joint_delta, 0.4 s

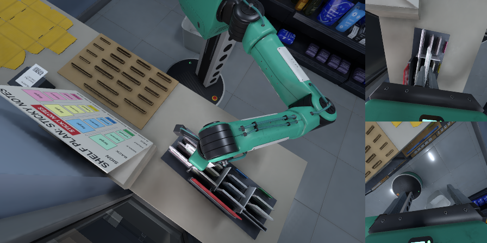R joints 152 82 -118 119 -65 115 -139, 378 -439 340, 0 1 -100, 0 -100 -1, 110. L joints 80 87 -63 101 93 -106 -56, 463 580 225, 0 -1 -100, -94 -34 0, 7. Torso joints 584. Base. Camera 591 595 795, -23 -24 -94, -86 51 8

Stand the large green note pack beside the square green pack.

R502496502495504503500500 L488543512383471493333493 T495 B500500500
